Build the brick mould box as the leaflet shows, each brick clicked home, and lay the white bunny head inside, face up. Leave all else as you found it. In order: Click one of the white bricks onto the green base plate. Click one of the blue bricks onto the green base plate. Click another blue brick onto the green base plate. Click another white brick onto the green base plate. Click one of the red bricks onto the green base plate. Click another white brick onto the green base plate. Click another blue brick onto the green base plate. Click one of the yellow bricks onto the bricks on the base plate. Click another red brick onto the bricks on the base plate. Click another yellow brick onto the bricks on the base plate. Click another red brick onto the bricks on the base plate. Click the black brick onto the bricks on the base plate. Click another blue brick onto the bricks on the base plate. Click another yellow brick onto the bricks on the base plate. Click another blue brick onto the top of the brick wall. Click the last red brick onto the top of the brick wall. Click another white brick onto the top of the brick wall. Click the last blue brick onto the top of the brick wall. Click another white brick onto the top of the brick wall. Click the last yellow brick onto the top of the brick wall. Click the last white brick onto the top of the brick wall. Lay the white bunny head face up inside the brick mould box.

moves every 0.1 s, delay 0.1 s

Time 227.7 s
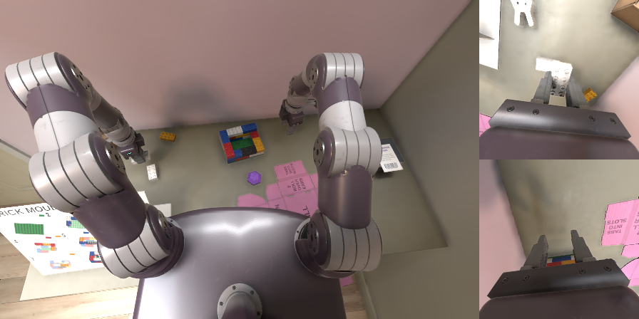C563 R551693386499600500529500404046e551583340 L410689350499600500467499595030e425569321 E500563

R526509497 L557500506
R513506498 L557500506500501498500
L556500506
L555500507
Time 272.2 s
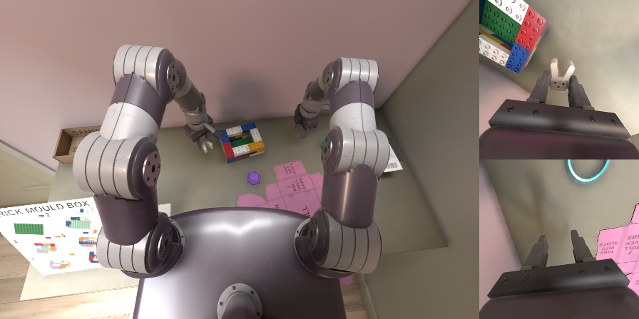C563 R563698385500600500529500404046e557586340 L469687366499600500421499438038e464571328 E500563

L550499518500517499500
L550500518500517499500
L547502517501517499500
L542503515501515499500
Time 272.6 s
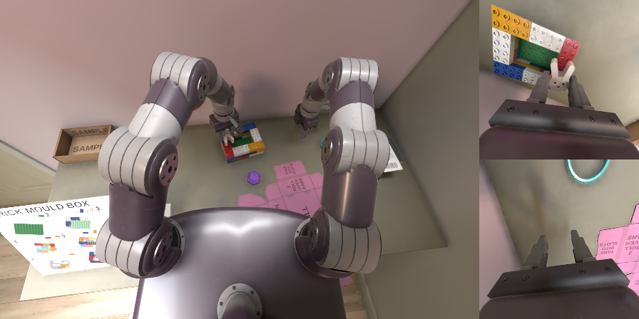C563 R563698385500600500529500404046e557586340 L488688374499600499410499457038e473576330 E500563

L531505510500511499500
L518506506500507499500
L508505503501503499500
L502504500
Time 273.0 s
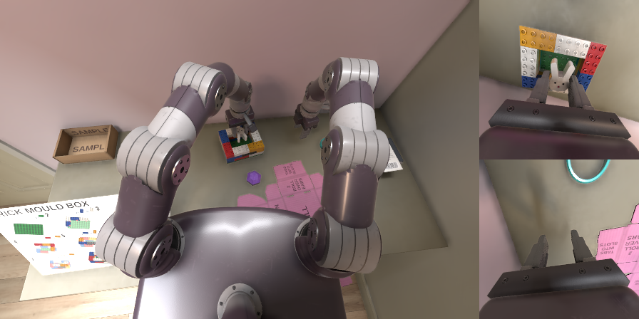C563 R563698385500600500529500404046e557586340 L499690378499600500404499470038e480583332 E500563

hold
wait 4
L498499499
hold
L498499499
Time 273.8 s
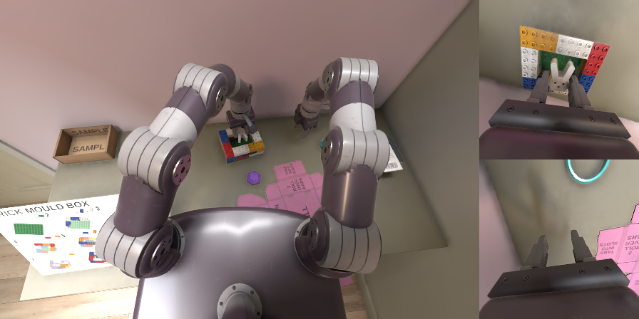C563 R563698385500600500529500404046e557586340 L500691378500600500404500470038e481584332 E500563

hold
hold
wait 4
L500500499
L500503499
